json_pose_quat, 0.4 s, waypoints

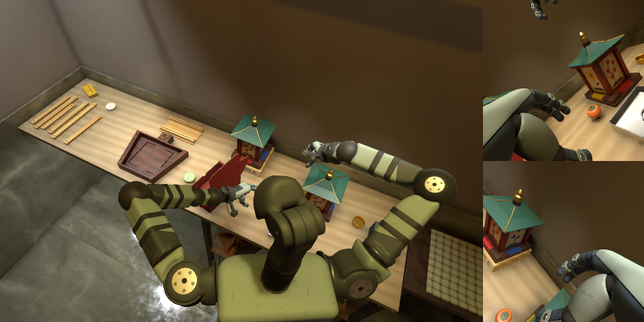R 524 -211 351, 7 25 -96, 97 -26 0, 49, tips 13 9 104, 20 71 106, 5 71 105, -8 34 55. L 466 0 169, -1 -47 -88, -67 66 -35, 51, tips 13 -7 104, 20 -71 106, 6 -71 105, -8 -34 55. Base. Camera -133 113 1204, 61 -6 -79, -6 -100 3
{"right": {"position": [0.524, -0.211, 0.351], "rotation": [0.080, -0.786, -0.604, -0.106], "gripper": 0.049, "thumb": [0.013, 0.009, 0.104], "index": [0.020, 0.071, 0.106], "middle": [0.005, 0.071, 0.105], "ring": [-0.008, 0.034, 0.055]}, "left": {"position": [0.466, 0.000, 0.169], "rotation": [0.089, 0.346, -0.906, 0.224], "gripper": 0.051, "thumb": [0.013, -0.007, 0.104], "index": [0.020, -0.071, 0.106], "middle": [0.006, -0.071, 0.105], "ring": [-0.008, -0.034, 0.055]}, "base": [0.000, 0.000, 0.000]}

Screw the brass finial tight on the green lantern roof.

{"done": true}
